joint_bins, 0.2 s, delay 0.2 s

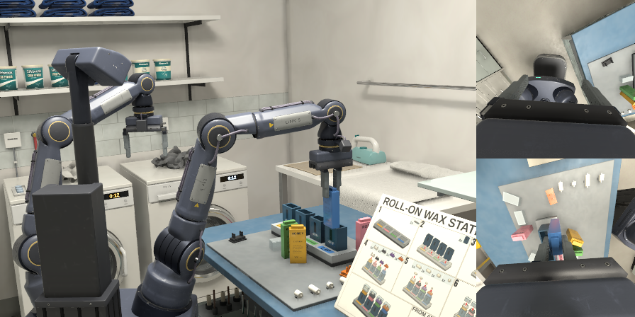R joints 32 0 -43 64 -5 96 79, 135 -622 228, 0 0 -100, -42 91 0, 23. L joints -50 34 2 48 -14 113 48, 373 -55 311, 0 0 -100, 0 -100 0, 110. Torso joints 429. Base. Camera -1294 -471 622, 98 7 -20, 6 -100 -4

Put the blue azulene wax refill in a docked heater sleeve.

129 137 129 122 132 128 127 43 128 128 128 128 128 128 128 255 128 128 128 128
